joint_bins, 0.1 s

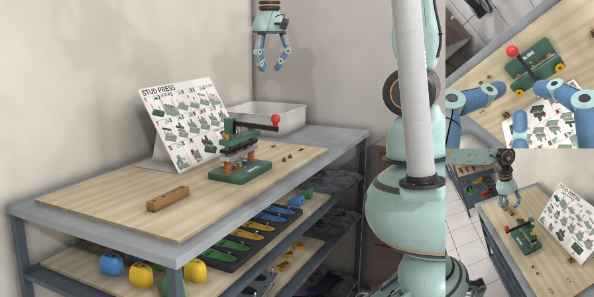R joints -3 -9 108 -1 70 -21, 354 18 345, 3 0 -100, 91 42 3, 36, tips 0 -26 146, 23 13 147, -22 13 147. Torso joints 249. Base. Camera -269 1158 441, 55 -80 -25, -83 -56 -3

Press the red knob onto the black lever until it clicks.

128 128 125 128 130 128 64 128 128 128 128 128 128 128 128 128 128 128 128 128
